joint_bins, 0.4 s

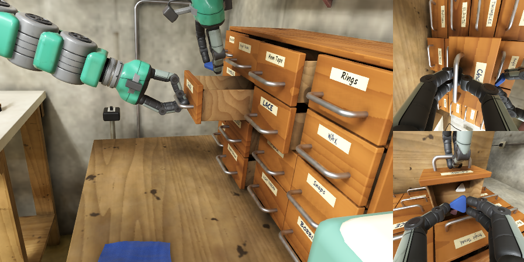R joints -19 13 2 7 -4 29 -40, 764 -29 302, 39 9 -92, 51 80 30, 29, tips 0 -24 145, 12 22 146, -12 22 147. L joints -20 4 31 29 20 -2 93, 729 24 210, 76 -53 -37, 30 -22 93, 0, tips 0 0 141, 12 -1 144, -12 -1 144. Camera 263 -425 404, 70 60 -38, 67 -74 5

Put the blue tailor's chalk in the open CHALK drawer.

127 128 127 129 130 123 131 28 128 128 128 128 128 128 128 128 128 129 128 128 128 128 128 128 0 128 128 128 128 128 128 128 128 128
